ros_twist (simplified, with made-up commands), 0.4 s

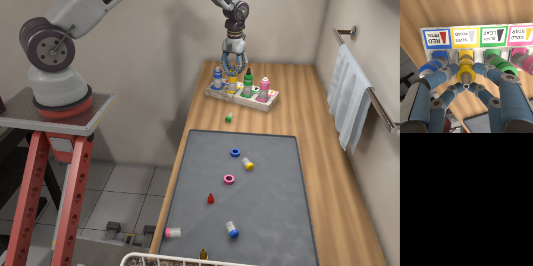R 656 -481 132, 0 0 -100, -33 -94 0, 23, tips 18 -20 146, 18 19 146, -18 6 147, -18 -8 147. Base. Camera -582 -596 739, 78 17 -60, 20 -98 -1

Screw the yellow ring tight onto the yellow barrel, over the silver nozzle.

twist: {linear: {x: 0.000, y: 0.001, z: -0.001}, angular: {x: 0.00, y: 0.00, z: 0.00}}
gripper: {position: 0.002}
thumb: {thumb_x: 0.001, thumb_y: 0.033, thumb_z: -0.011}
index: {index_x: 0.000, index_y: -0.047, index_z: -0.017}
middle: {middle_x: 0.000, middle_y: -0.045, middle_z: -0.025}
ring: {ring_x: 0.000, ring_y: 0.039, ring_z: -0.022}
cmd_vel: {linear: {x: 0.000, y: 0.000}, angular: {z: 0.000}}
